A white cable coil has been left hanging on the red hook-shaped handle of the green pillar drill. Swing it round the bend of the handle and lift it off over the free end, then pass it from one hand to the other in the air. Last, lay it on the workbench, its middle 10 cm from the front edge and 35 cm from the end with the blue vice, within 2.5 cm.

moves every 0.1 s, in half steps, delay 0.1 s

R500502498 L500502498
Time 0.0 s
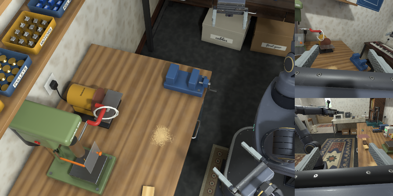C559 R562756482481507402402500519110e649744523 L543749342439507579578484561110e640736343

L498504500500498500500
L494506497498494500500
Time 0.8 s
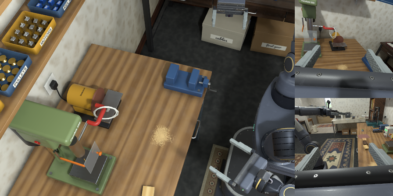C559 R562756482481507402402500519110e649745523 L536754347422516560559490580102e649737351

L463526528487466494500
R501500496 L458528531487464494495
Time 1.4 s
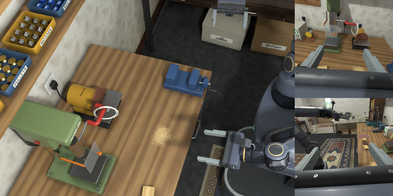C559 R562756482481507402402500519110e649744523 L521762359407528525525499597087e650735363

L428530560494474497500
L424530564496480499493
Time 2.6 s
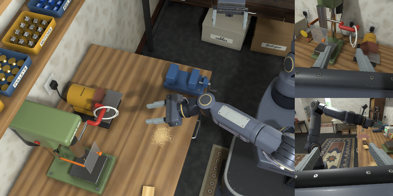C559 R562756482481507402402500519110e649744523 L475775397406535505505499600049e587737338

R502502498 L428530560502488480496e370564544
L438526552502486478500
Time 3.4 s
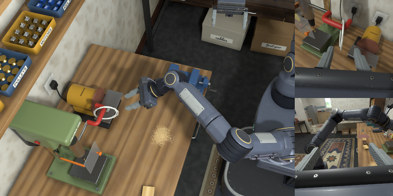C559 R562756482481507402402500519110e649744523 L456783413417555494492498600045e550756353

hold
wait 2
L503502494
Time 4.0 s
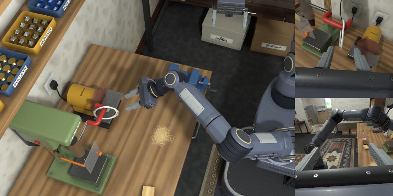C559 R562756482481507402402500519110e649744523 L456783413417555494492498600045e551755352

hold
hold
L494508497500500500491
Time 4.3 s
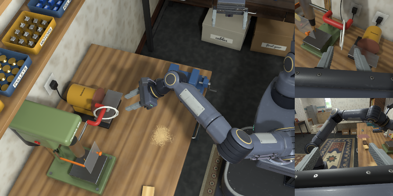C559 R562756482481507402402500519110e649744523 L456783413416555494492498600045e551755352

L485516495
L473528493
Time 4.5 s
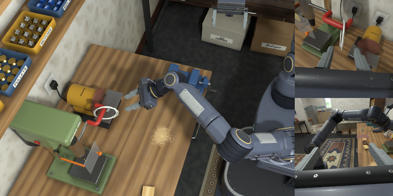C559 R562756482481507402402500519110e649744523 L456783413417555494492498600045e551756352

L463538491498500502500
L459542491
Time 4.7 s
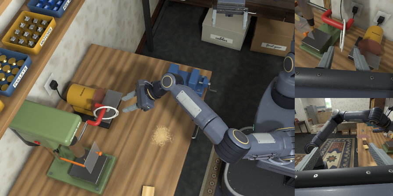C559 R562756482481507402402500519110e649744523 L451788412416555494492499600036e548759353

L461538493
L465530494500502500500
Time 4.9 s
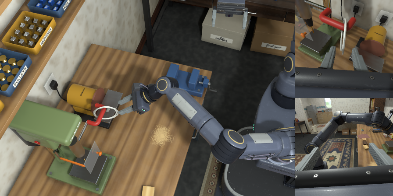C559 R562756482481507402402500519110e649744523 L448791411416554493492500600036e546760353

L470522495
L480516496
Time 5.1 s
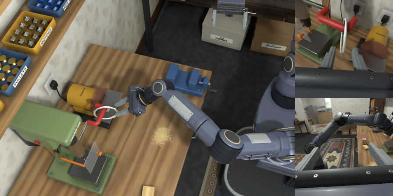C559 R562756482481507402402500519110e649744523 L443794411416555494493500600036e544764355

L491510496
L496506497
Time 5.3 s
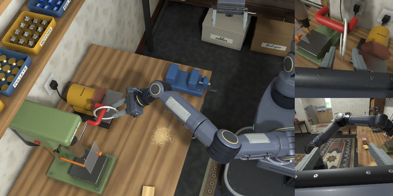C559 R562756482481507402402500519110e649744523 L442795411416554494493500600036e543764355

hold
hold
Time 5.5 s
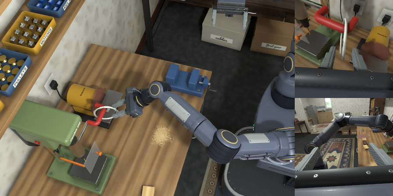C559 R562756482481507402402500519110e649744523 L441795411416554494493500600036e543765355

L501500496500500500464
hold
hold
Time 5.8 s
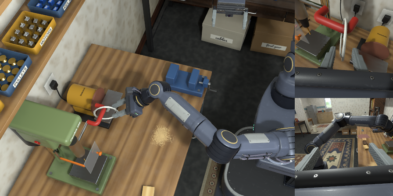C559 R562756482481507402402500519110e649744523 L441795411416554494493500600036e543765355

L502502498
hold
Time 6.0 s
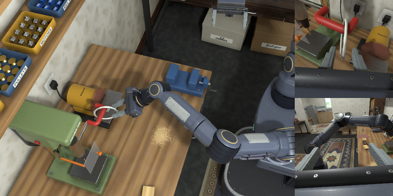C559 R562756482481507402402500519110e649744523 L441795411416554494493500600022e543765355

hold
hold
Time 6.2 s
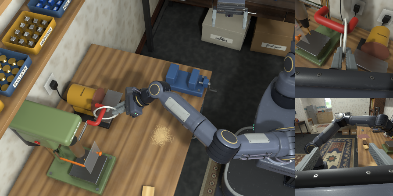C559 R562756482481507402402500519110e649744523 L441795411416554494493500600005e543765356

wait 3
L505498497
L509494497
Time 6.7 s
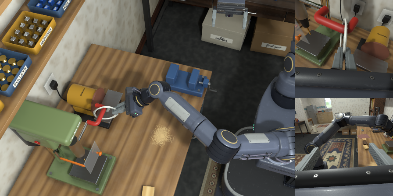C559 R562756482481507402402500519110e649744523 L442795411416555494493500600005e543765355

L514486499
L518480499502498502500
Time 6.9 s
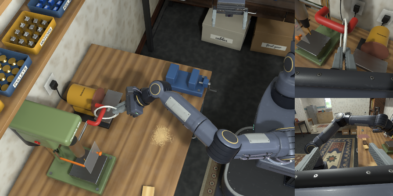C559 R562756482481507402402500519110e649744523 L442794411416554494493500600005e543764355

L518480501501494504500
L513484504499488506500
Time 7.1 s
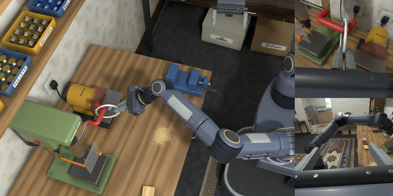C559 R562756482481507402402500519110e649744523 L445791411416553493491499600005e545762355

L506490509498480510500
L501496514498472514500
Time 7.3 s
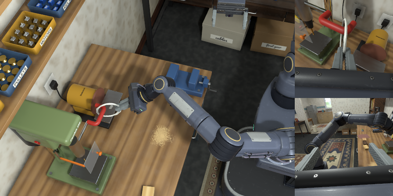C559 R562756482481507402402500519110e649744523 L445790412415552489487500599005e545762356

L497498518497470516500
L493498519495470515500
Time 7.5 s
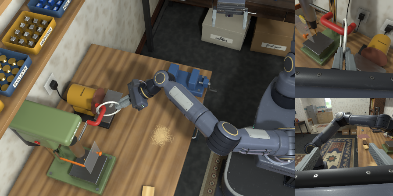C559 R562756482481507402402500519110e649744523 L445790414414547479476500597005e543762362

L485500516496472511500
L477502516496474509500
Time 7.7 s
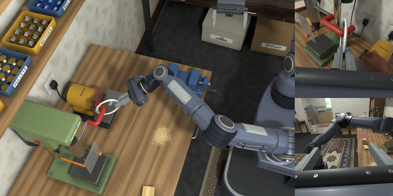C559 R562756482481507402402500519110e649744523 L443789417415542467464500593005e540765373

L471504517499478508500
L470502519499480508500
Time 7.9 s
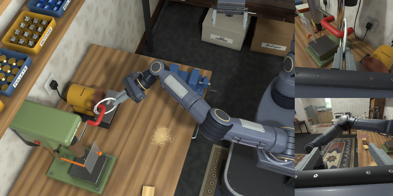C559 R562756482481507402402500519110e649744523 L440790419417539460456500590005e538769381

L473502517497482506500
L474500522497486504500
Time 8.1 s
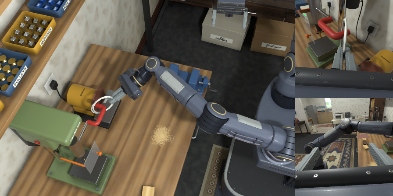C559 R562756482481507402402500519110e649744523 L437790421420537453450500586005e537773390

L481498527497492504500
L494494532
